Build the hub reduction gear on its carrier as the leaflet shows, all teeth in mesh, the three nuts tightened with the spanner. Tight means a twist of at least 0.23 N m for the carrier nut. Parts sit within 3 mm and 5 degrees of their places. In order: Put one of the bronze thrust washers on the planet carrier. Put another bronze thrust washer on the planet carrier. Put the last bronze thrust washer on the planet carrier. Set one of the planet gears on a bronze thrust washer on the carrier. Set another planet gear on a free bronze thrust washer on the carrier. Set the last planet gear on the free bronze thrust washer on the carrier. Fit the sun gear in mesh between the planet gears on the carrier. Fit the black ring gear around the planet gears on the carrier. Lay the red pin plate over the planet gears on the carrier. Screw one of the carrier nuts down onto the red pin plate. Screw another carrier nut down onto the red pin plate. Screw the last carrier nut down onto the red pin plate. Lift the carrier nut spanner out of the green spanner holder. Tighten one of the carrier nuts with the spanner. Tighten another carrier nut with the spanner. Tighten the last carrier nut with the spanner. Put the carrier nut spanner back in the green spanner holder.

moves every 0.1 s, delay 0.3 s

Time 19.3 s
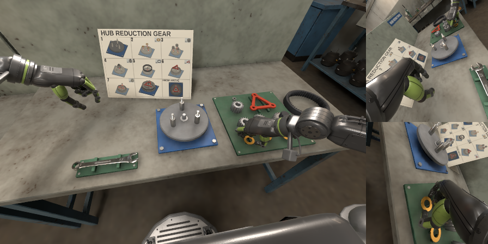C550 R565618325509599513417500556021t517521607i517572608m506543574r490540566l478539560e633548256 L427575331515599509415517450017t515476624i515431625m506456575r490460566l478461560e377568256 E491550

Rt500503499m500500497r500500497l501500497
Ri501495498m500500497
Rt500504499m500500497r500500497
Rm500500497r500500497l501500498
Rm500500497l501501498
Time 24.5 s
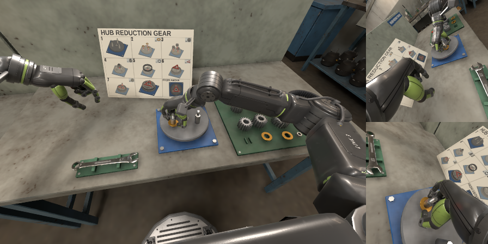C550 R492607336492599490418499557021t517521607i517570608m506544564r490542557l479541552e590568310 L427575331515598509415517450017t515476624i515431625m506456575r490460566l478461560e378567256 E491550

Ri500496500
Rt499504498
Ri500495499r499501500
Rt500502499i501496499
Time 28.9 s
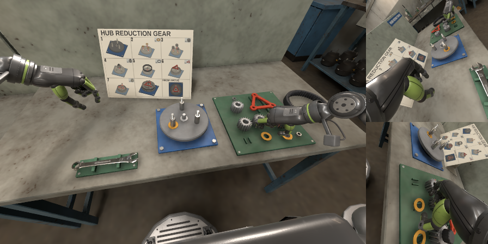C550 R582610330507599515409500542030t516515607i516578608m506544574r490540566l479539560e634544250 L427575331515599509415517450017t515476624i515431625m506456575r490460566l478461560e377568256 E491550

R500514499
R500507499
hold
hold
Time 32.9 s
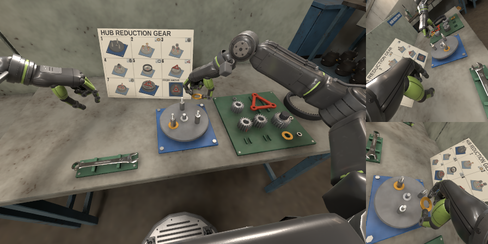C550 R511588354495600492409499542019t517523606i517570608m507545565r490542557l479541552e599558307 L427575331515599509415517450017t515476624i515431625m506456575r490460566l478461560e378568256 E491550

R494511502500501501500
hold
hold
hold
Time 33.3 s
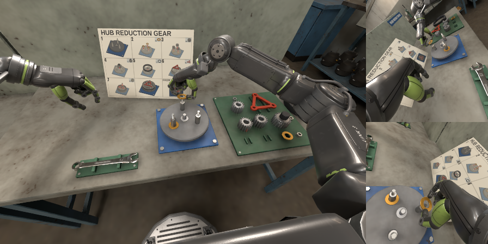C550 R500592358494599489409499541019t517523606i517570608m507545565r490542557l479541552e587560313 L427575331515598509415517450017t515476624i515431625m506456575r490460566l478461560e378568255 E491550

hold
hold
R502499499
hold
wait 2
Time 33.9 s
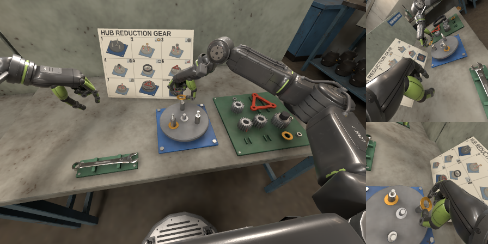C550 R499593358493599489409498542019t517523606i517570608m507545565r490542557l479541552e587560313 L427575331515598509415517450017t515476624i515431625m506456575r490460566l478461560e378568255 E491550

R502501499502500504500
R503505500504500508500
R503511500503500506500
R501515499
R500512499
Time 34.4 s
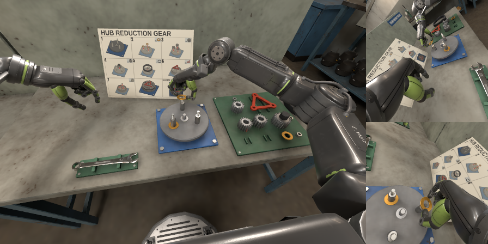C550 R500594358491599490409495542019t517523606i517570608m507545565r490542557l479541552e588561312 L427575331515598509415517450017t515476624i515431625m506456575r490460566l478461560e378568255 E491550

R500508499
R501505499
R501507499
R501512499
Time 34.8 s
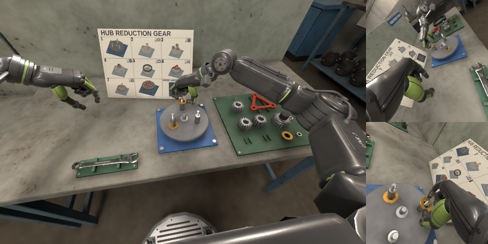C550 R500599358485599493410490542019t517523606i517570608m507545565r490542557l479541552e590566310 L427575331515598509415517450017t515476624i515431625m506456575r490460566l478461560e377568256 E491550

R501517499
R501516499
R501512499
R501509499
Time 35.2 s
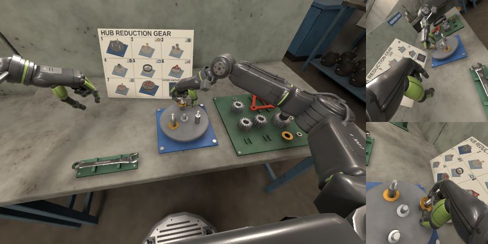C550 R500603358485599493410490542019t517523606i517570608m507545565r490542557l479541552e590567310 L427575331515598509415517450017t515476624i515431625m506456575r490460566l478461560e378568256 E491550

R501509498
hold
hold
Rt500502499i500496498
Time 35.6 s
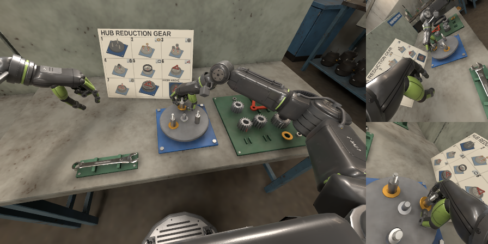C550 R500608359485599493410490542020t518523606i517570608m506545564r490542557l479541552e590570309 L427575331515598509415517450017t515476624i515431625m506456575r490460566l478461560e377568256 E491550

R500500498t500501500i500499500
R500499498t500499500i500501500
R500496498t500496500i500503500
R500485498t498494501i500505500
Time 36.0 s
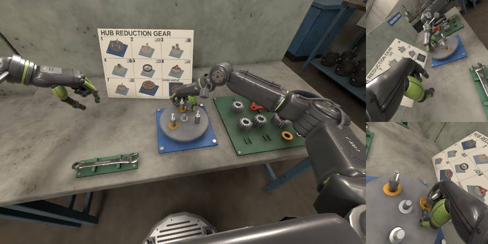C550 R500609359485599493410490542019t517523606i517570608m506545564r490542557l479541552e590570309 L427575331515598509415517450017t515476624i515431625m506456575r490460566l478461560e377568256 E491550

R500471498t499494501i499507500m500500502r500498503l500499503
R501457498t499497500i499505499m500497506r500498504e501480505
R505452498i499502499m500499508r500498504e502476505
R517461495502501498500r500498503l501498503
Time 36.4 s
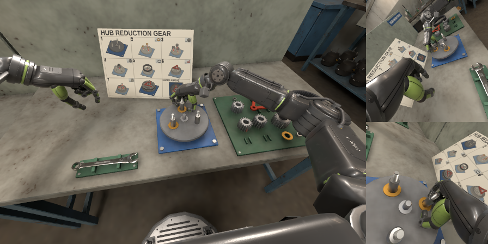C550 R500609358486599493410490542023t517521606i517572608m506545565r490542557l479541552e590570309 L427575331515598509415517450017t515476624i515431625m506456575r490460566l478461560e377568255 E491550

R532476491503503496500t500499500i500501500m500501504r500499503l501498503
R548489487503505495500
R558499484504506494500r500500502
R561505482504506493500r500501502l500501501
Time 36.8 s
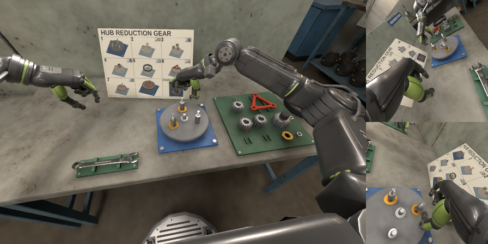C550 R503590357487599494410490542029t516517607i516578607m506543572r490540562l479539556e593561310 L427575331515598509415517450017t515476624i515431625m506456575r490460566l478461560e378567256 E491550

R561506481505506493500
R561507482505506493500l500501501
R560506482504506494500e535487453
R560506482505506494500l500500501
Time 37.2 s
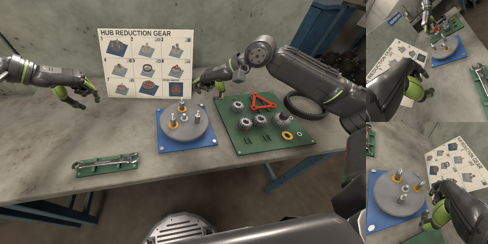C550 R523588352494600500413494549030t516516607i516579607m506544574r490539564l479538558e610558298 L427575331515598509415517450017t515476624i515431625m506456575r490460566l478461560e377568256 E491550

R560506482505506494500
R560506482505505494500
R560506482505506493500
R560507482506506493500
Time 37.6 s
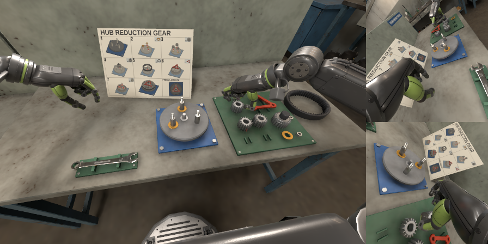C550 R553591345505599510418498557030t516516607i516579607m506544574r490540566l479539559e626553277 L427574331515598509415517450017t515476624i515431625m506456575r490460566l478461560e377567256 E491550

R560508482506506494500
R555509483505505495500
R549512486505505495500
R536518489504504497500
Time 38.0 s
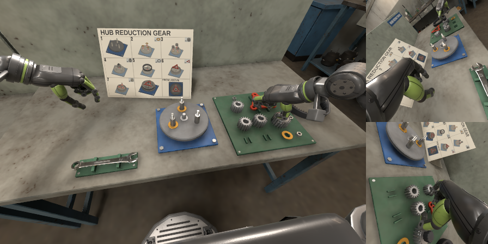C550 R576594339514598516423501564030t516516607i516579607m506544574r490540566l478539560e633546253 L427574331515598509415517450017t515476624i515431625m506456575r490460566l478461560e377567256 E491550

R523523493502502498500
R511526497501501498500
R503525499
R499515499
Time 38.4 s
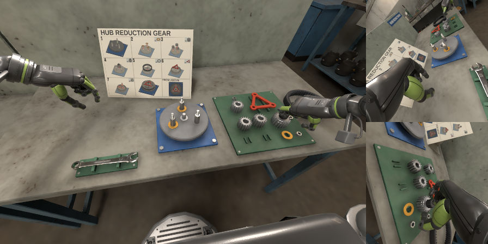C550 R601600332522595523428500570030t516516607i516579607m506544574r490540566l478539560e634539237 L427574331515598509415517450017t515476624i515431625m506456575r490460566l478461560e377567257 E491550

hold
hold
hold
hold
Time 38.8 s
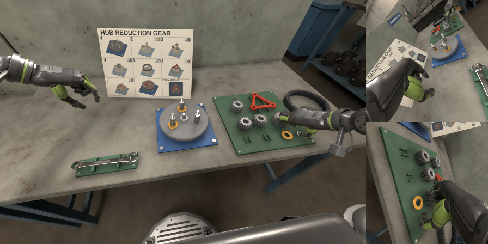C550 R604610331524594523429501570030t516516607i516579608m506544574r490540566l478539560e634538238 L427574331515599509415517450017t515476624i515431625m506456575r490460566l478461560e377567256 E491550

hold
R499499500
R498499500
hold
R499499500
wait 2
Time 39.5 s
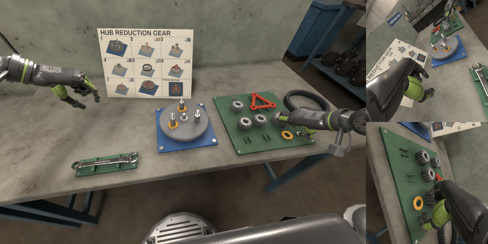C550 R604610332524594524429501570030t516516607i516579608m506544574r490540566l478539560e634538238 L427574331515599509415517450017t515476624i515431625m506456575r490460566l478461560e377567256 E491550

R499509499
R499518498500500501500
R499519498
R500513499
R499507499
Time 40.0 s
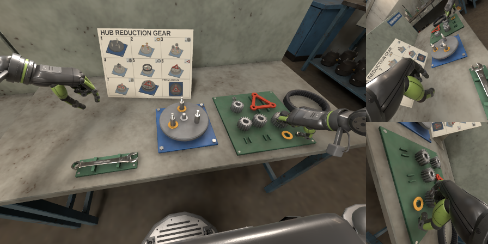C550 R604611332524594524429501570030t516516607i516579608m506544574r490540566l478539560e634539239 L427574331515598509415517450017t515476624i515431625m506456575r490460566l478461560e377567257 E491550

hold
hold
Rt500504499i500495500
Rt500505499
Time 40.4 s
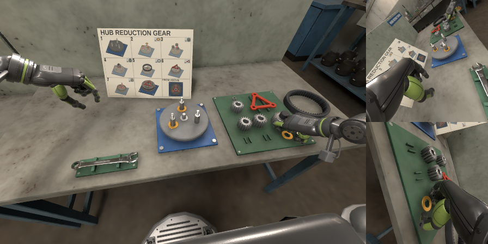C550 R603618331523594523429500570030t516516607i516579608m506544574r490540566l478539560e634539241 L427574331515599509415517450017t515476624i515431625m506456575r490460566l478461560e377567256 E491550

Ri501495500
Rt501504500i501495500
Ri501495500
Rt500498500i500499500
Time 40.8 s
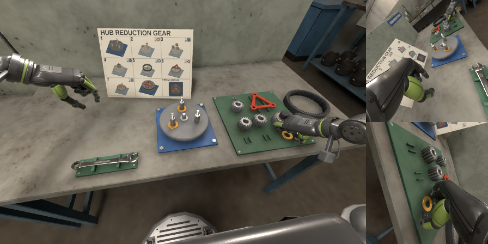C550 R603618331523594524429500570024t516519606i516574608m506544574r490540566l478539560e634539241 L427574331515599509415517450017t515476624i515431625m506456575r490460566l478461560e377567256 E491550

Rt500501500i500498499m500500499r500500499l501500499
Rt500502499i500497498m500500497r500500497l501500497
Rt500504499
Rt500504499i500495499m500500497r500500497l501500497
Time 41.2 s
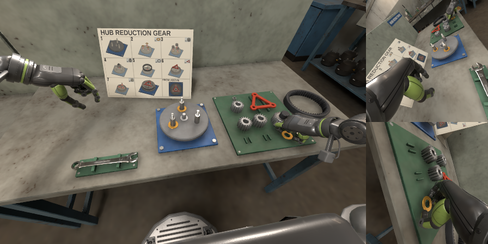C550 R603618331523594524429500570023t516520606i517572608m506544574r490540566l478539560e634539241 L427574331515599509415517450017t515476624i515431625m506456575r490460566l478461560e377567256 E491550

Ri501495499m500500497r500500497l501501497
Rm500500497
Rm500500497r500500497l500501498
Rm500500497r500501497l500501498
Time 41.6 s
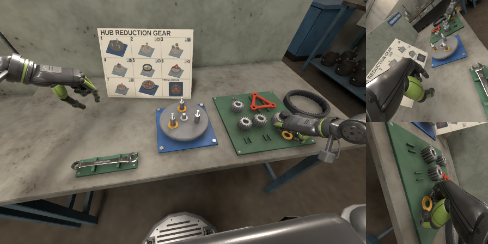C550 R603618331523594524429500570021t516521606i517572607m506544571r490540562l479539556e634539241 L427574331515599509415517450017t515476624i515431625m506456575r490460566l478461560e377567256 E491550

hold
Rm500500497l500501499
R501500499
Rr500501499
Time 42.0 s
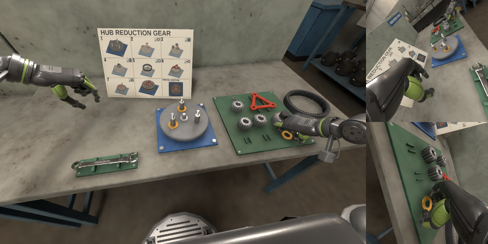C550 R603618331523594524429500570021t516522606i517572607m506544566r490541559l479540553e634539241 L427574331515599509415517450017t515476624i515431625m506456575r490460566l478461560e377567256 E491550

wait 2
R500495499
R500491499
R500485499
R499480499
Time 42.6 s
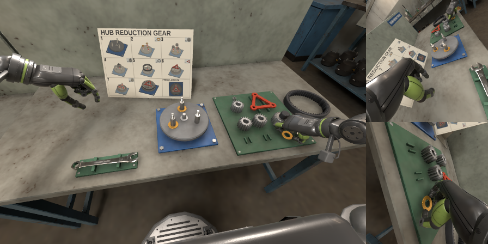C550 R603618331523594524429500570021t516522606i517572607m506544564r490542558l479541552e634539241 L427574331515598509415517450017t515476624i515431625m506456575r490460566l478461560e377567256 E491550

R499469500
R496460501e500501489
R482461502498501502500e501503498
R467468503496501504500e501505513
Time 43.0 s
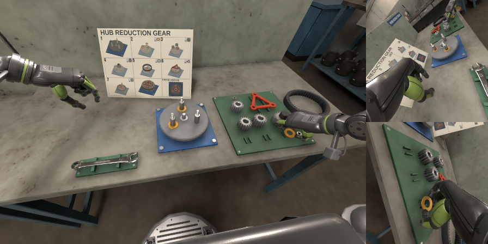C550 R603614331523594523429500570021t516522606i517571607m506544564r490542558l479541552e634538238 L427574331515599509415517450017t515476624i515431625m506456575r490460566l478461560e377567256 E491550

R452480505495501505500
R443486507494502506500
R440490507493502507500
R439491507494502507500
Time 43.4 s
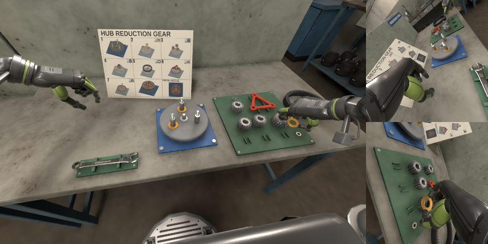C550 R596598332521596521429500571021t516522606i517571607m506544564r490542558l479541552e634540239 L427575331515599509415517450017t515476624i515431625m506456575r490460566l478461560e377568256 E491550

R439491507494502507500
R440491507494502507500
R439491507494502507500e478517557
R440492506494502507500e474513554
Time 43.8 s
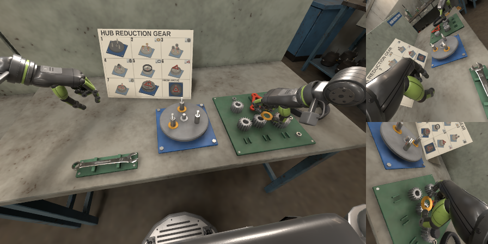C550 R574593334513598512431500573021t516522606i517571607m506544564r490542558l479541552e633547257 L427575331515599509415517450017t515476624i515431625m506456575r490460566l478461560e377568256 E491550

R440492506494502506500
R441493506493501506500
R446496505494501506500
R454502504496502505500
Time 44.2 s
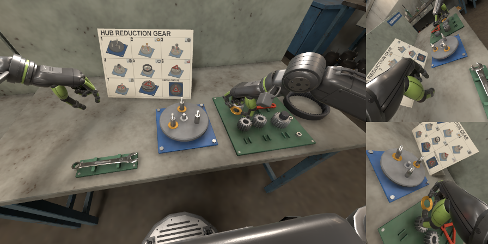C550 R547590337503600502433500575021t516522606i517571607m506544564r490542558l479541552e624554281 L427575331515599509415517450017t515476624i515431625m506456575r490460566l478461560e377568256 E491550

R468510502497501504500
R482515501498500503500
R493511500
hold
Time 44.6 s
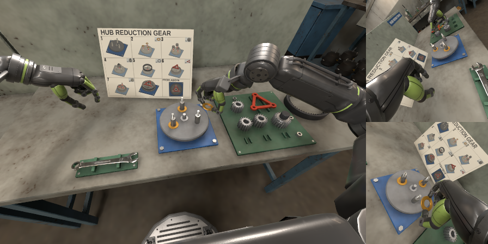C550 R522588339495600493435502576021t516522606i517571607m506544564r490542558l479541552e609558299 L427575331515599509415517450017t515476624i515431625m506456575r490460566l478461560e378567256 E491550

hold
hold
hold
R500501501498501498500
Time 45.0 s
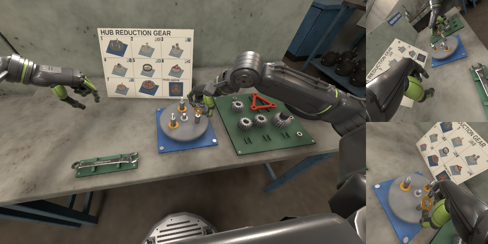C550 R515593339492599490435502576021t516522606i517571607m506544564r490542558l479541552e605561301 L427574331515598509415517450017t515476624i515431625m506456575r490460566l478461560e377567256 E491550

R500505502497501497500
R500510502
R500515500
R501512499500500500500
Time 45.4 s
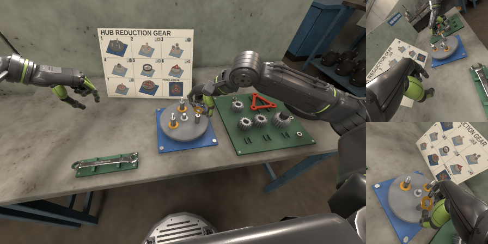C550 R515594340493599488436505577021t516522606i517571607m506544564r490542558l479541552e605561302 L427574331515598509415517450017t515476624i515431625m506456575r490460566l478461560e377567256 E491550

R501507499
R501505499
R500507499
R500512499
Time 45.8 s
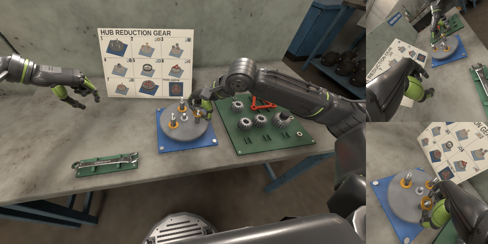C550 R515599340494599487436506577021t516522606i517571607m506544564r490542558l479541552e604563302 L427574331515598509415517450017t515476624i515431625m506456575r490460566l478461560e377567256 E491550

R500517499
R501516499
R501512499
R500508499
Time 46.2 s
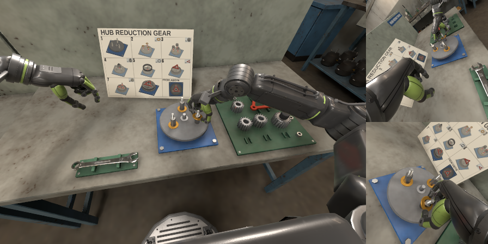C550 R515603340494599487436506577021t516522606i517571607m506544564r490542558l479541552e604565301 L427574331515598509415517450017t515476624i515431625m506456575r490460566l478461560e377567256 E491550

R500508498i500497500m500500502r500501499
hold
hold
hold
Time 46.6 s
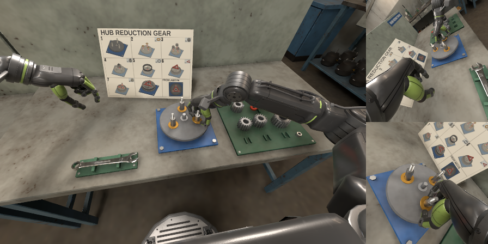C550 R515608341494599488436506577021t517521607i517570607m506544562r490542558l479541552e604567301 L427574331515598509415517450017t515476624i515431625m506456575r490460566l478461560e377567256 E491550

hold
hold
Rt500501500i500499500
R500498499t500499500i500501500m500500499
R500495499t500496500i500503500m500500499
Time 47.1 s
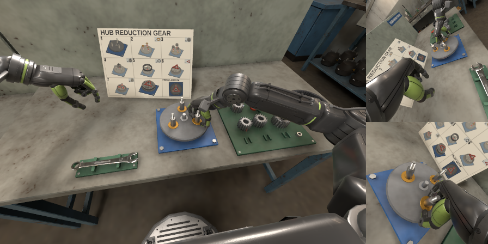C550 R515609340494599487436506577021t517522607i517571608m506544564r490543557l479541552e605568300 L427574331515598509415517450017t515476624i515431625m506456575r490460566l478461560e377567256 E491550

R499485498t498495500i499505500m500499500e499491503
R499473498t499496500i499506500m500501504r500500503l500498502e498486505
R500461499i499504500m500500507r500500504l501498503e498483506
R501455499r500499503l500499505e497481507
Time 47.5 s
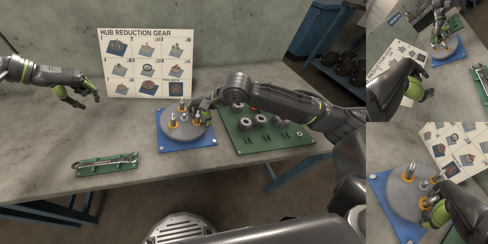C550 R515608340494599487436506577024t517519607i517573608m506544563r490543557l479541552e605568300 L427575331515598509415517450017t515476624i515431625m506456575r490460566l478461560e377567256 E491550

R501459499m500500506r500499502l500500504
R501468499m500499504r500497504l500500503
R501482499m500499503r500499505
Rm500500502r500499503l500500502
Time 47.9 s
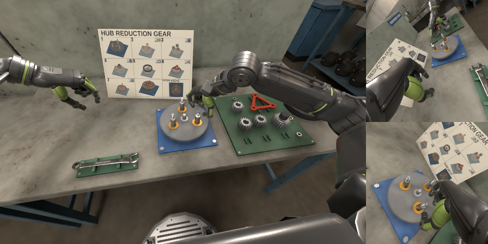C550 R515595340494599487436506577029t516516607i516578608m506544569r490542561l479539555e604561303 L427575331515598509415517450017t515476624i515431625m506456575r490460566l478461560e377568256 E491550

Rr500500502
hold
hold
Rt501498504i500503505m500500504
Rt503491512i502512514m499505523
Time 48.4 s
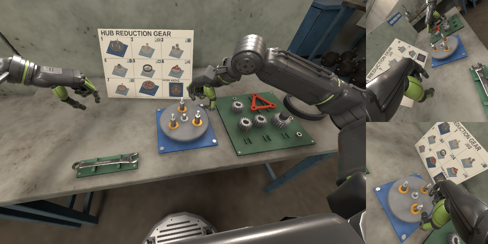C550 R515586340494599487436506577029t516516607i516578608m506544574r491540566l478539560e603558304 L427575331515598509415517450017t515476624i515431625m506456575r490460566l478461560e377568256 E491550

Rt500482516i503521516m499522542
Rt498476512i505523510m500554544
Rt499482505i505511503m500552527
Rt499489499i505504500m502540508
Rt499496499i503502500m501518500
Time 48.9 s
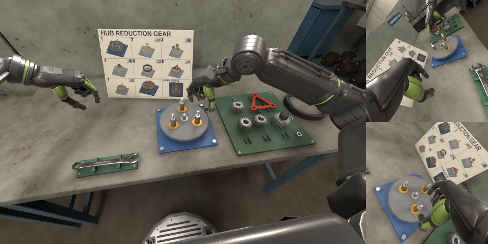C550 R515586340494599487436506577047t518507619i517591622m505548598r491540566l478539560e603558304 L427575331515598509415517450017t515476624i515431625m506456575r490460566l478461560e377568256 E491550

hold
hold
hold
R507494500
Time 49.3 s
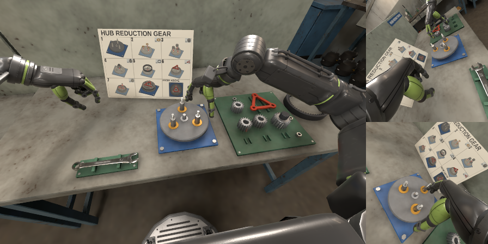C550 R515586340494599487436506577096t516489623i523604625m506604625r491540566l478539560e603558304 L427575331515598509415517450017t515476624i515431625m506456575r490460566l478461560e377568256 E491550

R517490500501499500500t500505501i500495501m500494500
R532496500502497499500t500512501i500488501m500488500
R544505499503497499500t500514501i500486501m500488500
R552513500504497499500t500513500i500489500m500488500
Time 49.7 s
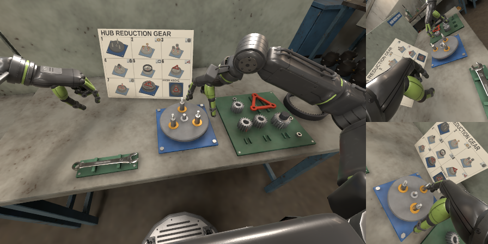C550 R517585340494599487436506577096t515488623i523606624m506606625r491540566l478539560e604557303 L427575331515598509415517450017t515476624i515431625m506456575r490460566l478461560e378568256 E491550

R555516500504496499500t500502500i501500500m500499500
R555518500504496498500t500506500i500497500m500496500r500501499l501500499
R553518500504496498500i500496500m500495500r499500500l501500500
R547518500503497499500i500496500m500495500
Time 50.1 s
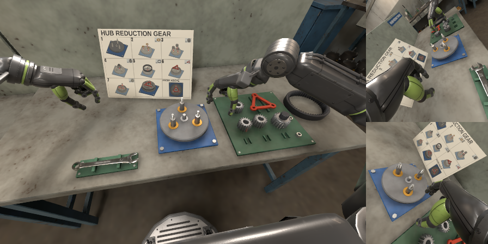C550 R536588341497600492432503574072t515504624i523590626m506591625r491540566l478539560e616557292 L427575331515598509415517450017t515476624i515431625m506456575r490460566l478461560e377568256 E491550

R538518500503497499500i500496500m500496500r500500501
R526519500t500504500i500499500r500501500l500500499
R516518499501499499500t500501500i500498500m500498500r500501500l500499500
R507510499t500504500m500498500r500500499l500500499
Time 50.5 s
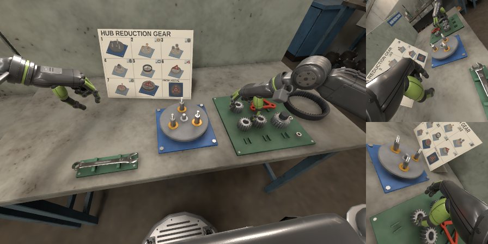C550 R558596342499600497429501570065t515508624i524587626m506587625r490540566l479539560e627555274 L427575331515598509415517450017t515476624i515431625m506456575r490460566l478461560e377568256 E491550

R502503499t500499500m500499500r500499500l500500501
R500499499
Rr500500501
hold
